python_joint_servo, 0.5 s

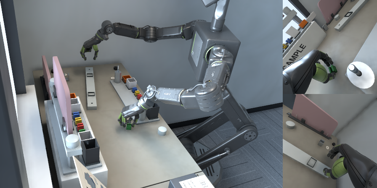R joints 67 27 -49 62 47 -68 15, 687 -221 129, 1 0 -100, 99 15 1, 41, tips 15 19 124, 23 75 126, 7 75 125, -10 40 66, -22 39 59. L joints 89 70 -119 120 34 -47 73, 439 288 29, 0 1 -100, -100 8 0, 26, tips 15 -25 125, 24 -67 125, 6 -67 125, -10 -40 66, -21 -39 59. Torso joints 360. Base. Camera 508 1351 879, -9 -84 -53, -99 4 10
right.servo_j([1.162, 0.466, -0.851, 1.074, 0.822, -1.183, 0.265])
right.gripper.move(0.041)
right.move_thumb(0.015, 0.019, 0.124)
right.move_index(0.023, 0.075, 0.126)
right.move_middle(0.007, 0.075, 0.125)
right.move_ring(-0.010, 0.040, 0.066)
right.move_little(-0.022, 0.039, 0.059)
left.servo_j([1.552, 1.217, -2.076, 2.099, 0.586, -0.812, 1.272])
left.gripper.move(0.026)
left.move_thumb(0.015, -0.025, 0.125)
left.move_index(0.024, -0.067, 0.125)
left.move_middle(0.006, -0.067, 0.125)
left.move_ring(-0.010, -0.040, 0.066)
left.move_little(-0.021, -0.039, 0.059)
torso.move(0.360)
base.move(0.000, 0.000, 0.000)

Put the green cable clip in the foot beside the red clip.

right.move_little(-0.021, 0.039, 0.060)
left.servo_j([1.539, 1.212, -2.074, 2.093, 0.571, -0.808, 1.284])
left.gripper.move(0.005)
left.move_thumb(0.017, -0.041, 0.121)
left.move_index(0.023, -0.058, 0.124)
left.move_middle(0.006, -0.059, 0.123)
left.move_ring(-0.010, -0.040, 0.064)
left.move_little(-0.021, -0.040, 0.057)
